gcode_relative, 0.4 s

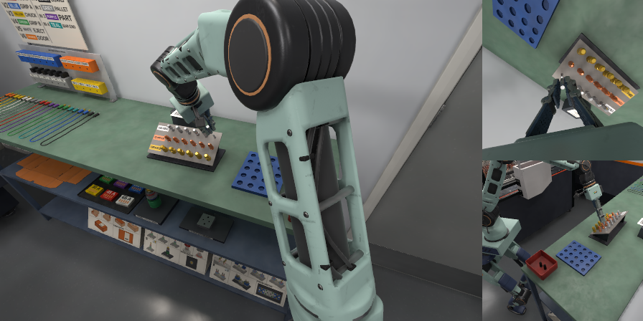R 642 139 155, 46 -21 -86, -36 84 -40, 12. Base. Camera 2 123 562, 74 -11 -66, -15 -99 0

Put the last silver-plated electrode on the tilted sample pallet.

G91 G1 X8.3 Y-5.8 Z-15.7 A-0.3 B0.4 C-0.3 S0.2
